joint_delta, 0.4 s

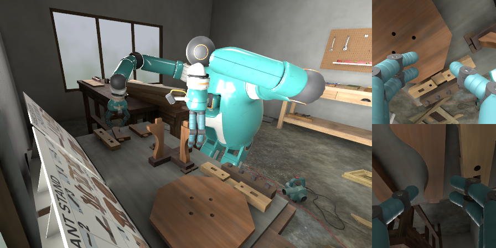R joints 113 63 -95 94 92 -88 66, 535 -263 884, -1 -29 -96, 98 -19 5, 40, tips 0 -29 145, 12 29 147, -12 28 146. L joints 102 75 -58 94 -81 103 -83, 521 287 1015, 0 0 -100, -61 -80 0, 41, tips 0 30 145, 12 -28 146, -12 -28 146. Torso joints 420. Base. Camera 870 629 1248, -63 -69 -36, -75 66 5

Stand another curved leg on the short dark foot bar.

R474488496493480522506501t500500500i500499500m500500500 L500500500500500500500499t500499500i500501500m500500500 B500500500
